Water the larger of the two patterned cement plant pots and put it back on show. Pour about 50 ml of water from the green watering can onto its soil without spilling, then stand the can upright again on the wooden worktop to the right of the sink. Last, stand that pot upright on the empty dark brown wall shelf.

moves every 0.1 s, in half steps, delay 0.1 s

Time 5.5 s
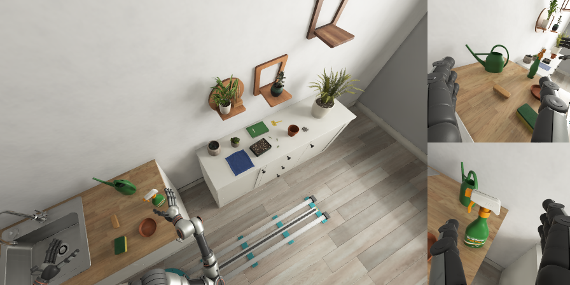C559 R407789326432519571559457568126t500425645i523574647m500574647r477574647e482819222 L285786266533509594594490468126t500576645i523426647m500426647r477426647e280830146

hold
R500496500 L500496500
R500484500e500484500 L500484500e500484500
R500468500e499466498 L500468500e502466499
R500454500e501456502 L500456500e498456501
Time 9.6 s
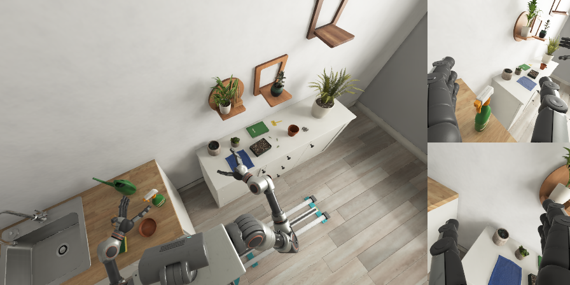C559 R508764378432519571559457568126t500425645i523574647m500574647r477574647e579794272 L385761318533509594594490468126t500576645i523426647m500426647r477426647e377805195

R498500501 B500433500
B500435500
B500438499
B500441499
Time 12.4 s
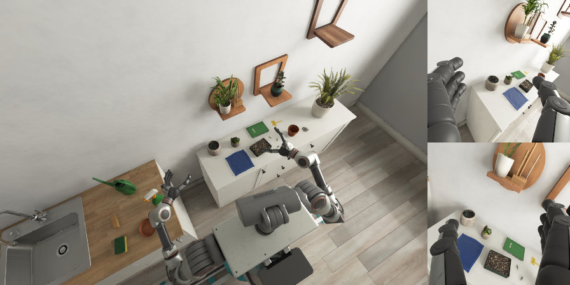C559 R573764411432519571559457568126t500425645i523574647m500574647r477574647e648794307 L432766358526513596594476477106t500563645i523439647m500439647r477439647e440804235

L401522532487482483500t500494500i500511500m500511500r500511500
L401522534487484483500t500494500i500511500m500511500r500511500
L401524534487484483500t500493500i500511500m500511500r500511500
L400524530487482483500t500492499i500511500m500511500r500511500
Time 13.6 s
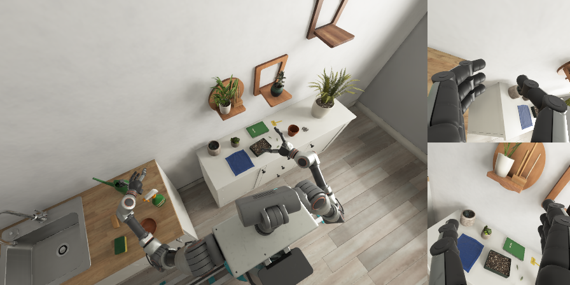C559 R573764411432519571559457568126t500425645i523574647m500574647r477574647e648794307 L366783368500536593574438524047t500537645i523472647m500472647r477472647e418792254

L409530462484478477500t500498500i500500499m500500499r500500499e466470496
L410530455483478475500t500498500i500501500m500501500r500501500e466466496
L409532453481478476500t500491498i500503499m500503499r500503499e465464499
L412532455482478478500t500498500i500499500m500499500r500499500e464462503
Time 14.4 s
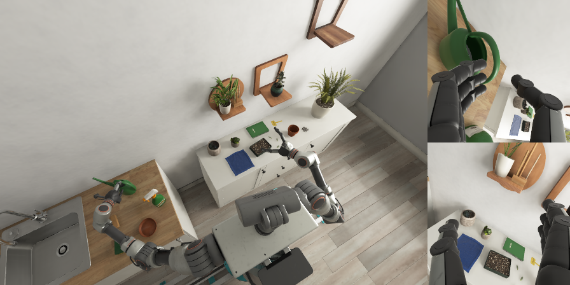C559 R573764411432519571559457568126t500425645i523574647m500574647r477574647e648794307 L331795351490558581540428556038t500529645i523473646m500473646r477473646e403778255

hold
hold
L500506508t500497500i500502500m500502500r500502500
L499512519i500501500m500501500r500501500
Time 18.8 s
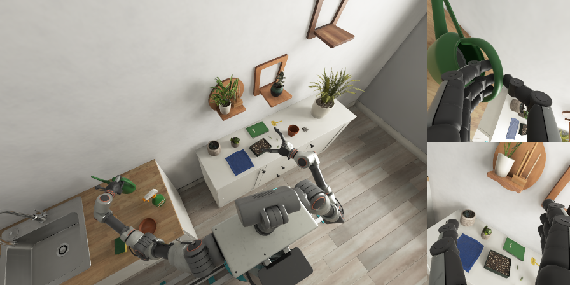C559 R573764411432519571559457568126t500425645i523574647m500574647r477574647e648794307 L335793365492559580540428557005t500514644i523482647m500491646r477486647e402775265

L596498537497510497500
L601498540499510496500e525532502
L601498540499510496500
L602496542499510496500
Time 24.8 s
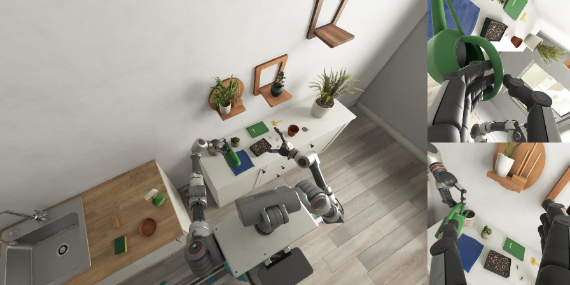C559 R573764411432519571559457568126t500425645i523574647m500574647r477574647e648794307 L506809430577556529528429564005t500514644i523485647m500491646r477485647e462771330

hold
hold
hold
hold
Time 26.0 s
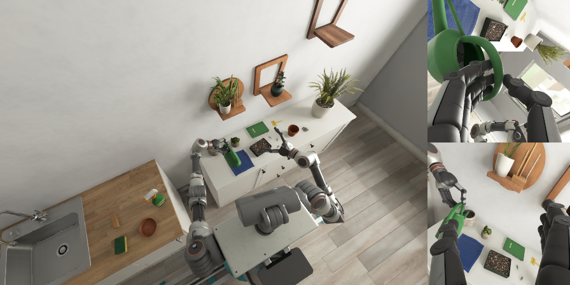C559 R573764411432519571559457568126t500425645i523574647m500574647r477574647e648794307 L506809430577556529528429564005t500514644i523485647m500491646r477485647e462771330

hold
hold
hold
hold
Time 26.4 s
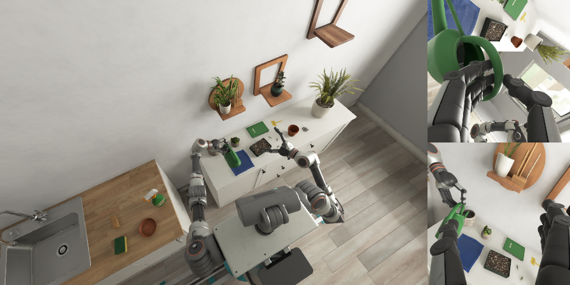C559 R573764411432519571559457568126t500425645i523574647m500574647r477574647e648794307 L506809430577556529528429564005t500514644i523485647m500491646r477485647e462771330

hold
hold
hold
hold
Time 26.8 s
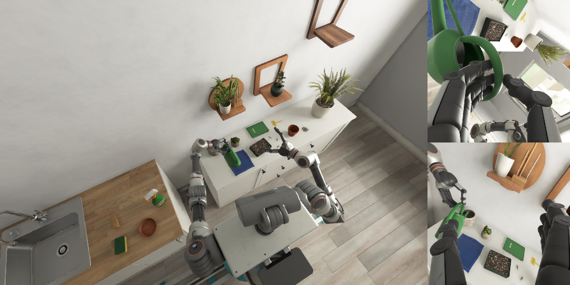C559 R573764411432519571559457568126t500425645i523574647m500574647r477574647e648794307 L506809430577556529528429564005t500514644i523485647m500491646r477485647e462771330

hold
hold
L506508492505500505500
L512516484511500510500
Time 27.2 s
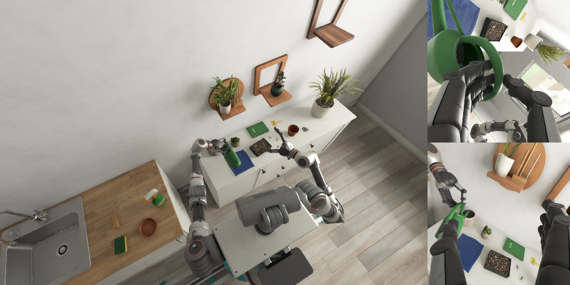C559 R573764411432519571559457568126t500425645i523574647m500574647r477574647e648794307 L506809430577557529528428564005t500514644i523485647m500491646r477485647e462771330

L518524475516500514500
L522526472521500517500e513564447
L522530472523500519500e515560446
L522530474523500519500
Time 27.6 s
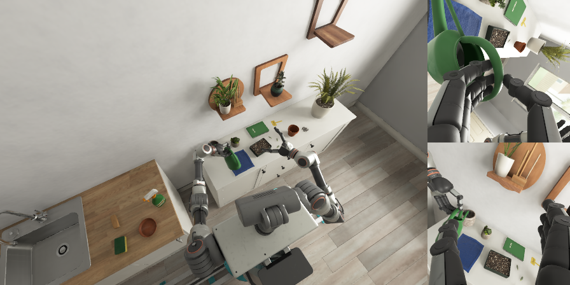C559 R573764411432519571559457568126t500425645i523574647m500574647r477574647e648794307 L510815425570561538537424553005t500514644i523484647m500491646r477485647e464783321

L520530474523500519500
L514528476521500517500
L492514479519496516500
L464498481514492515500
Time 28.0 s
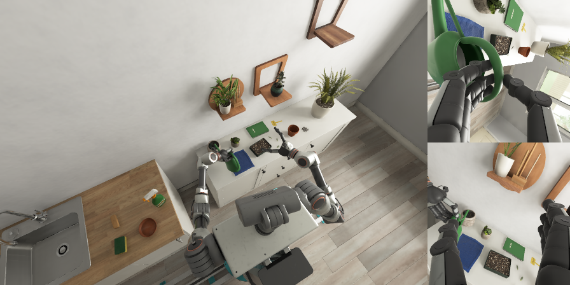C559 R573764411432519571559457568126t500425645i523574647m500574647r477574647e648794307 L512822419559563550549422539005t500514644i523484647m500491646r477486647e465794308

L433482482509488512500i500513495
L409470484506484509500e457514464
L399466485506482509500e456510466
L400464483504482509500e453506469
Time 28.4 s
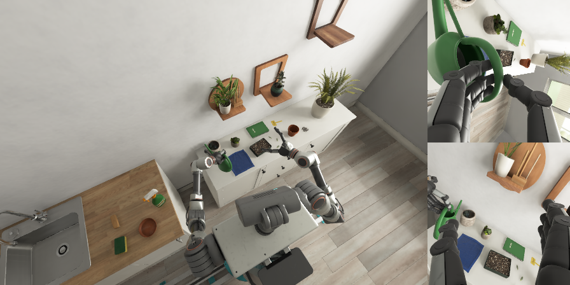C559 R573764411432519571559457568126t500425645i523574647m500574647r477574647e648794307 L497817416549564559551424540005t500514644i523484647m500491646r477486646e458797301

L401462485504482509500e453502471
L401464485504482509500e454500473
L401466485504482509500e456498474
L401466485504484509500e457496476
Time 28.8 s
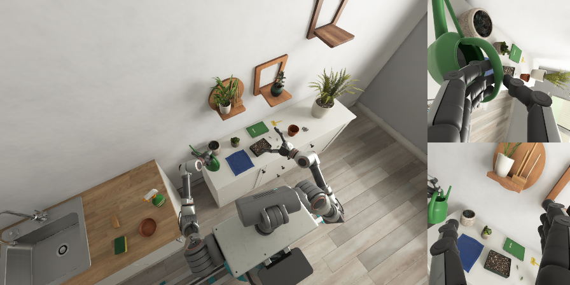C559 R573764411432519571559457568126t500425645i523574647m500574647r477574647e648794307 L474809413536564568550426544005t500514644i523484647m500491646r477486646e448798295

L401464485504482509500e457494476
L401464485505482511500e459492476
L403466484507482511500
L403468484506484509500
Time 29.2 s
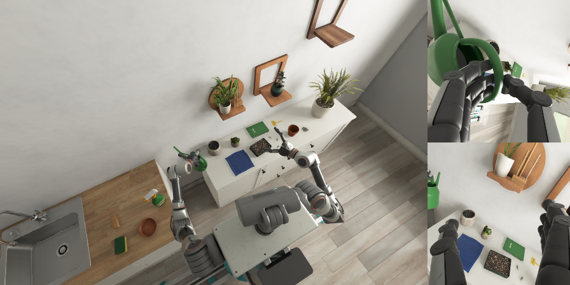C559 R573764411432519571559457568126t500425645i523574647m500574647r477574647e648794307 L452802410522563574549427548005t500514644i523484647m500491646r477486646e439797290

L402472480504484507500
L401474476504484507500e466490474
L402478474504486507500e468492473
L404482471504488507500e465490470
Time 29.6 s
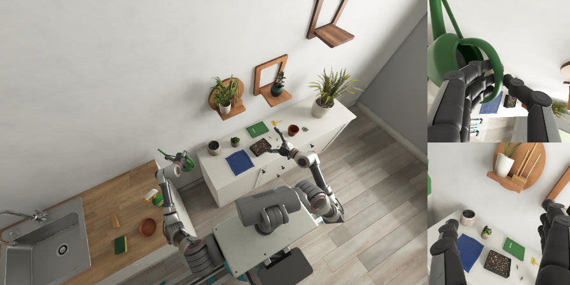C559 R573764411432519571559457568126t500425645i523574647m500574647r477574647e648794307 L430796405509562578547428551005t500514644i523484647m500491646r477487646e430794284

L403486468502490508500e465488468
L402488466502490506500i500513494r500512495
L402492464503492503500
L403496459503494505500
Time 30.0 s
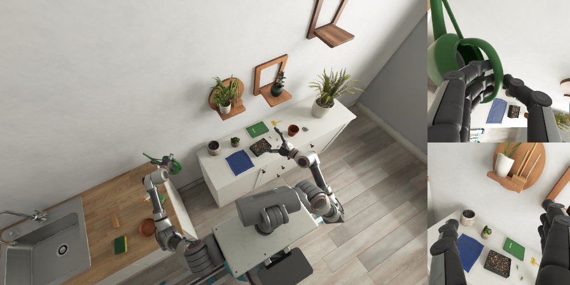C559 R573764411432519571559457568126t500425645i523574647m500574647r477574647e648794307 L408793398501560580546429553005t500514644i523483647m500491646r477487646e422792277

L402498457502494506500e474488463
L404498457501494504500
L403500455501494504500
L402502455501494504500
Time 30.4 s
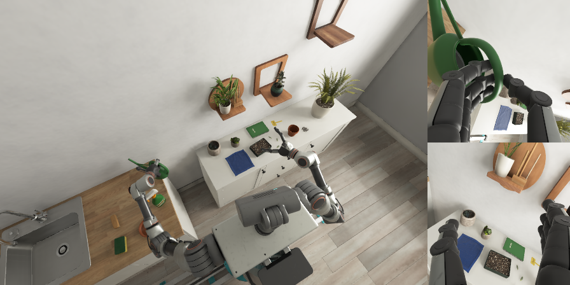C559 R573764411432519571559457568126t500425645i523574647m500574647r477574647e648794307 L383793388496559581546429554005t500514644i523483647m500491646r477487646e414787267

L402500455503494503500e479486476
L403500455503494503500e483486482
L404500457501494504500e479482485
L406500458501494504500e479480489
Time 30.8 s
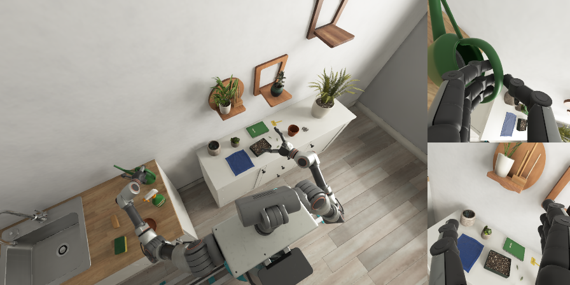C559 R573764411432519571559457568126t500425645i523574647m500574647r477574647e648794307 L364793379492558581545429555005t500514644i523483647m500491646r477487646e410785264

L416506462501494504500e483484492
L432516468501496504500e489490497
L460528480
L486536493
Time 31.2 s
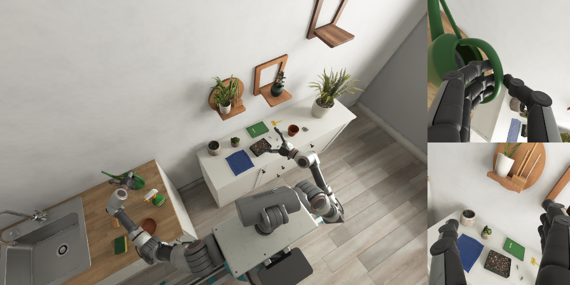C559 R573764411432519571559457568126t500425645i523574647m500574647r477574647e648794307 L347796371489557581544430555005t500514644i523484647m500491646r477487646e406781262

L498532501
L502524499
L502516499499498502500
L502510499
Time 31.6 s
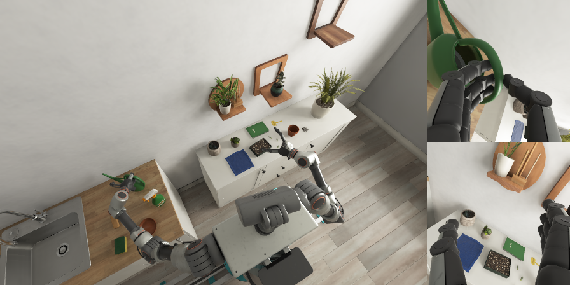C559 R573764411432519571559457568126t500425645i523574647m500574647r477574647e648794307 L346803371488557581544430556005t500514644i523483647m500491646r477487646e408783263

hold
hold
L500500500
hold
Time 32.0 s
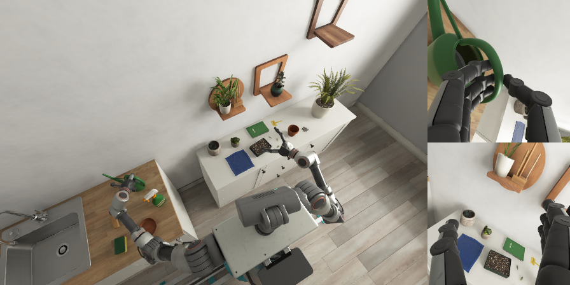C559 R573764411432519571559457568126t500425645i523574647m500574647r477574647e648794307 L346803371487557581544430556005t500514644i523484647m500491646r477487646e408783263

L500502500500500500500t500486494i500510496m500508496r500508497
Lt500495498i500504499m500503499r500503499
Lt500501500i500499500m500499500r500499500
Lt500501500i500498500m500499500r500499500
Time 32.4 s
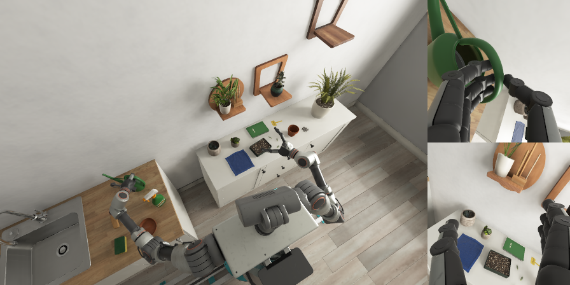C559 R573764411432519571559457568126t500425645i523574647m500574647r477574647e648794307 L346803371487557581544430556007t500515645i523483647m500490646r477486646e408783263

Lt500501500i500498500m500498500r500498500
Lt500502500i500498500m500498500r500498500
Lt500506500i500495500m500492500r500494500
Lt500508500i500493499m500489500r500493500
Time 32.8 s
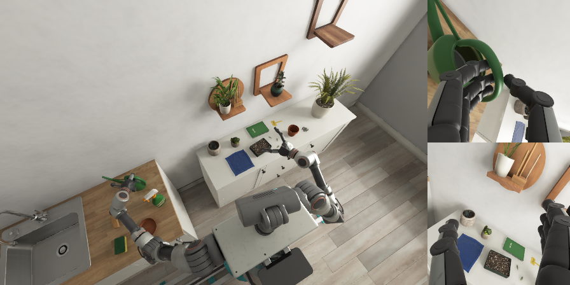C559 R573764411432519571559457568126t500425645i523574647m500574647r477574647e648794307 L346804371487557581544430556011t500517645i523480647m500488646r477484646e408783263

hold
Lt500504500i500498500
L499498498t500503500m500496500r500497500
L501490487t500506500i500498500m500493500r500494500
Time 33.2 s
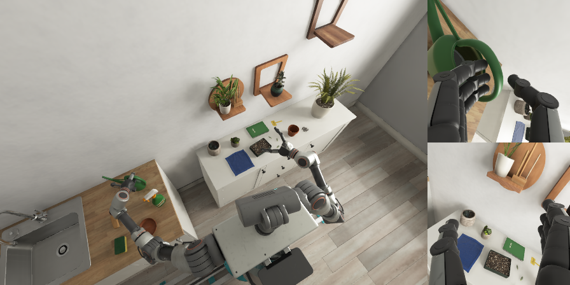C559 R573764411432519571559457568126t500425645i523574647m500574647r477574647e648794307 L346804371487557581544430556027t500524645i523474646m500478646r477478646e408783263

L504482474
L506472461
L508464452i500498500r500498500
L505450449t500507500i500493500m500494500r500493500e494494454
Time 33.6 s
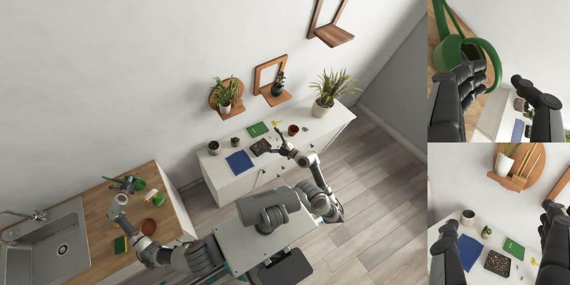C559 R573764411432519571559457568126t500425645i523574647m500574647r477574647e648794307 L347799365487557581544430556039t500529645i523473646m500472646r477473646e407783257

L505436449t500507500m500493500e491488457
L503424450e486478454
L505418447m500497500e482472455
L505416447
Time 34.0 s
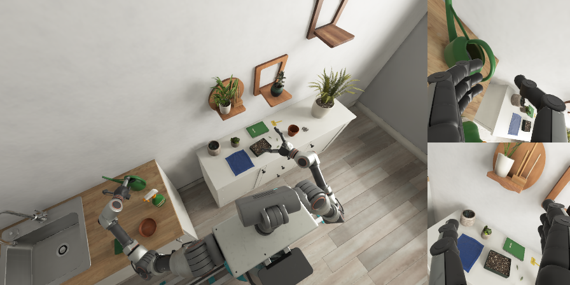C559 R573764411432519571559457568126t500425645i523574647m500574647r477574647e648794307 L348784353487557581544430556051t500535645i523467646m500466646r477467646e405780246

L503418450
L501430458
L502448468
L502472483
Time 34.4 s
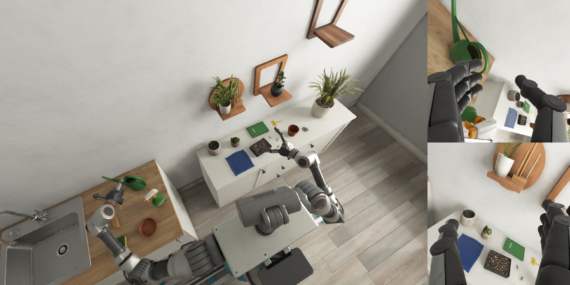C559 R573764411432519571559457568126t500425645i523574647m500574647r477574647e648794307 L349766342487557581544430556052t500536645i523466646m500466646r477466646e401772236

hold
L500500500
hold
B500500501
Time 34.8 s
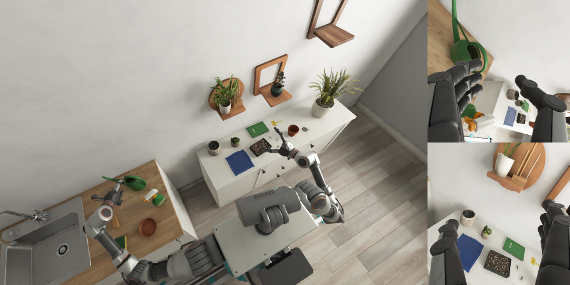C559 R573764411432519571559457568126t500425645i523574647m500574647r477574647e648794307 L349765341487557581544430556052t500536645i523466646m500466646r477466646e400771236

B500500510
B500500526
B500500543
B500500555
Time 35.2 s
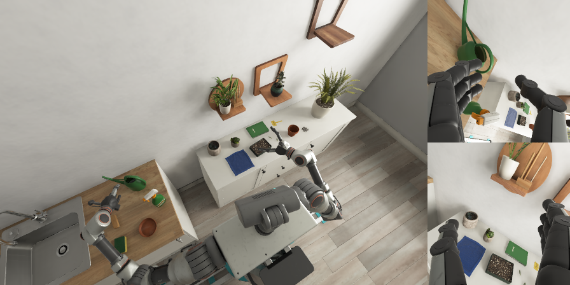C559 R566764413428519567556457571126t500425645i523574647m500574647r477574647e646794311 L346765331483557580541430558052t500536645i523466646m500466646r477466646e402771230

B500500561
B500500560
L500500500 B500500553
B500500541
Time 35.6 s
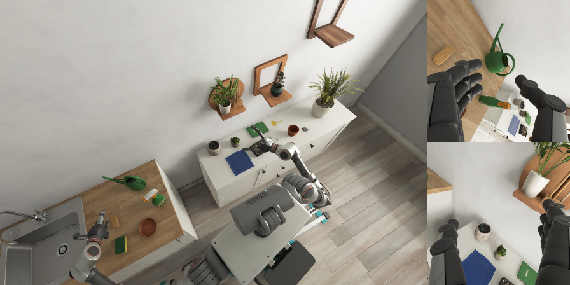C559 R536764414417519552540457581126t500425645i523574647m500574647r477574647e635794332 L336765290468557576529430565052t500536645i523466646m500466646r477466646e413772201

B500500525
hold
hold
L501500502500500500500
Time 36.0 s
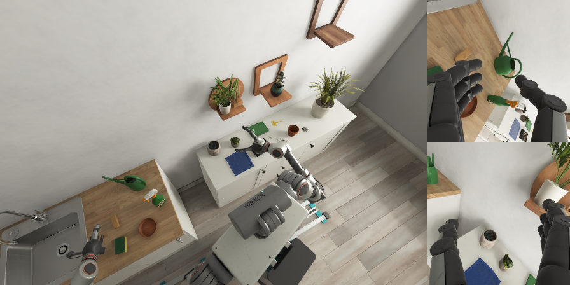C559 R529764414414519548537457582126t500425645i523574647m500574647r477574647e631794336 L336765281464557574526430566052t500536645i523466646m500466646r477466646e416772195

hold
hold
hold
R492522508495502497500
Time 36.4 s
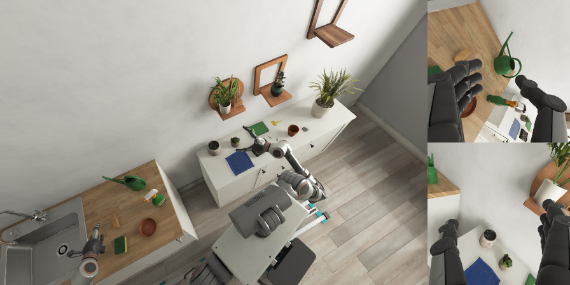C559 R530764414414519548537457582126t500425645i523574647m500574647r477574647e632794336 L336765282464557574526430566052t500536645i523466646m500466646r477466646e416772196

R482546519491506496500
R472566528486508495500
R467578533481508492500
R465584534481510491500e456526514
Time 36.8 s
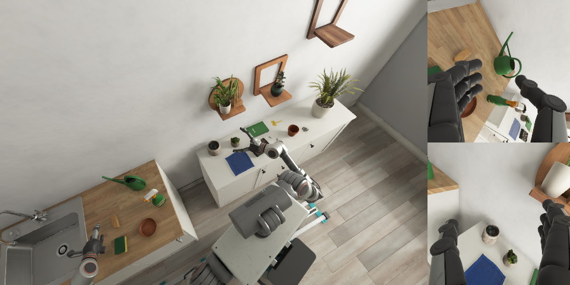C559 R525775419417525550539463584126t500425645i523574647m500574647r477574647e628796337 L336765282464557574526430566052t500536645i523466646m500466646r477466646e416772196

R467586533481510491500e451528509
R467584533481510492500
R467584533481510492500
R467584533481510491500
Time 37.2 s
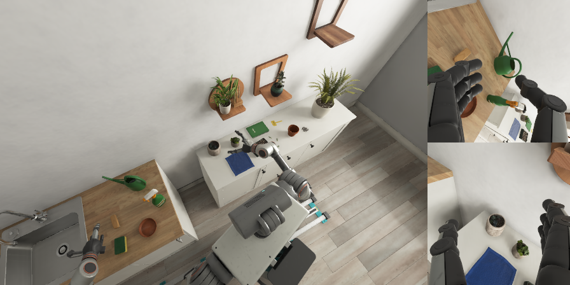C559 R518794427423537551543472586126t500425645i523574647m500574647r477574647e618801340 L336765282464557574526430566052t500536645i523466646m500466646r477466646e416772196

R465584534481510491500e444520517
R466584536481510491500e440520516
R465584534481510492500e442516517
R465582534481510492500e443512519
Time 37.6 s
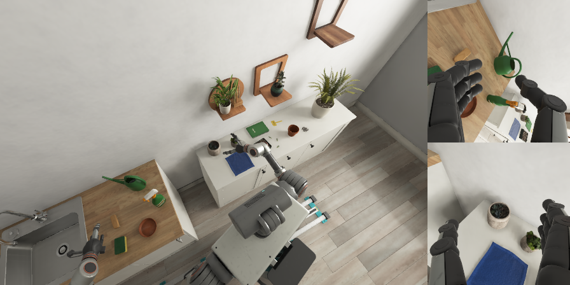C559 R510813434429549550548482586126t500425645i523574647m500574647r477574647e606806344 L336765282464557574526430566052t500536645i523466646m500466646r477466646e416772196

R467582533481510491500e442510521
R467584533481510491500e443506525
R468584535481512492500e441504528
R466584536481510492500e440500530
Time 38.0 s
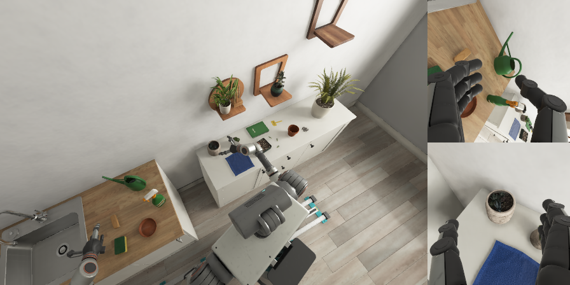C559 R503832442436560547554492584126t500425645i523574647m500574647r477574647e594808349 L336765282464557574526430566052t500536645i523466646m500466646r477466646e416772196

R467582533481510492500e438496533
R472568528485510491500e448494530
R478552520488506495500e459494525
R488528511493504498500
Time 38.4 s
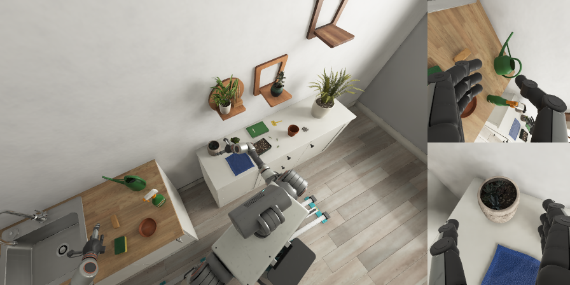C559 R496849449442569543559499581126t500425645i523574647m500574647r477574647e581807356 L336766282464557574526430566052t500536645i523466646m500466646r477466646e416772196

hold
R502500499
hold
hold
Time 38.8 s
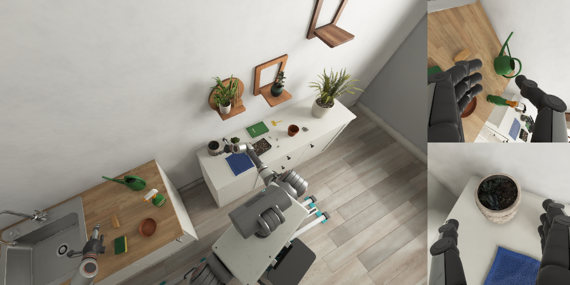C559 R495851450443570543560500580126t500425645i523574647m500574647r477574647e578807358 L336765282464557574526430566052t500536645i523466646m500466646r477466646e416772196

hold
R491510506
R483522513
R474530519
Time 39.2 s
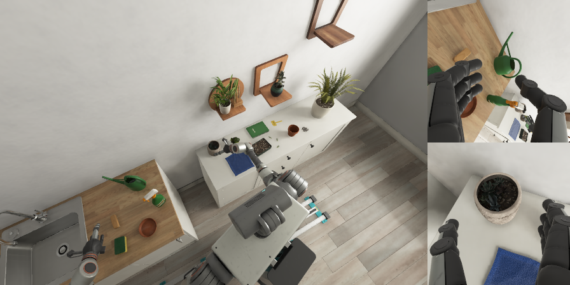C559 R494853451443571542560500580126t500425645i523574647m500574647r477574647e577806358 L336765282464557574526430566052t500536645i523466646m500466646r477466646e416772196

R469536523
R467538523
R467540523501500498500
R467540523
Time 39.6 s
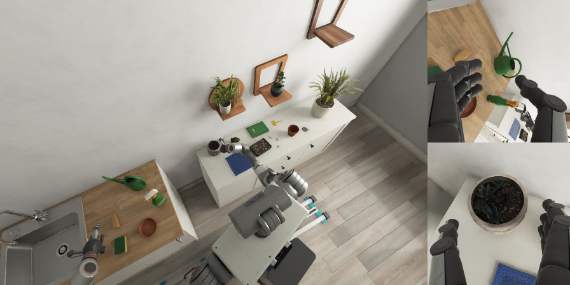C559 R487861456443571542560500580126t500425645i523574647m500574647r477574647e570804364 L336765282464557574526430566052t500536645i523466646m500466646r477466646e416772196

R467538523
R472532518
R479524514
R489514507
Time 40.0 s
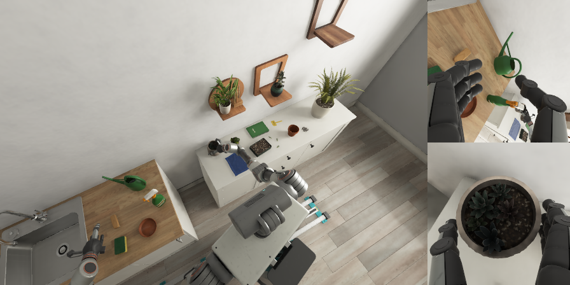C559 R481869460444571542560500580126t500425645i523574647m500574647r477574647e560798372 L336765282464557574526430566052t500536645i523466646m500466646r477466646e416772196

hold
R502500499500500500500
Rt500502500i500498500m500498500r500498500
Rt500508500i500492500m500492500r500492500
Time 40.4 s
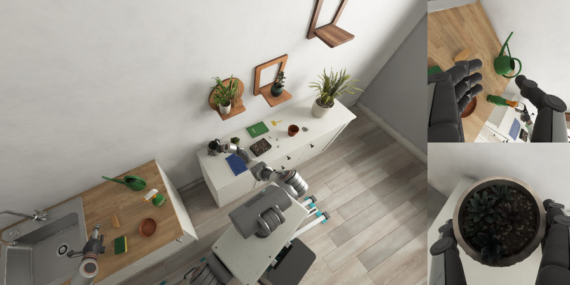C559 R480870461444571543560499580126t500425645i523574647m500574647r477574647e558797373 L336765282464557574526430566052t500536645i523466646m500466646r477466646e416772196

Rt500512500i500488500m500488500r500488500
Rt500511500i500489500m500489500r500489500
Rt500509499i500489499m500489499r500489499
Rt500507500i500489500m500494500r500489500
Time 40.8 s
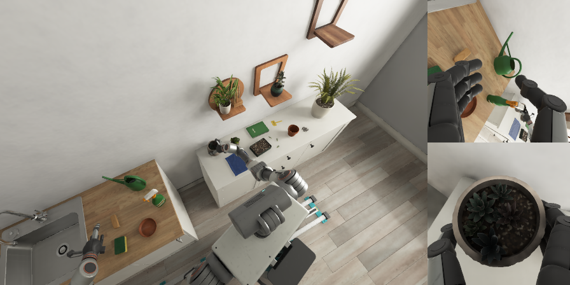C559 R480870461444571543560499580106t500437645i523559647m500561647r477559647e558797373 L336765282464557574526430566052t500536645i523466646m500466646r477466646e416772196

Rt500504500i500496500m500502500r500491500
Rt500503502i500499501m500496501r500499501
Rt500514503i500494501m500491501r500495501
Rt500522503i500489502m500486502r500490502
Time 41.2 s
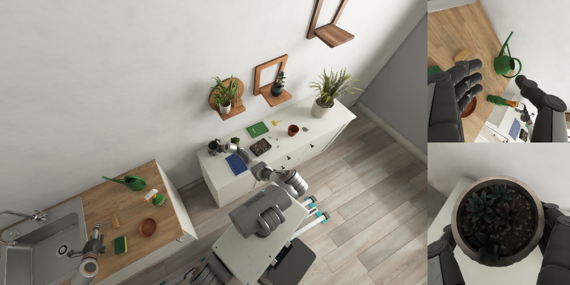C559 R480870461444571543560500580104t500438646i523558647m500560647r477558647e558797373 L336765282464557574526430566052t500536645i523466646m500466646r477466646e416772196

Ri500488501r500488501
Rt500523501i500484501m500483501r500484501
Rt500523500
hold
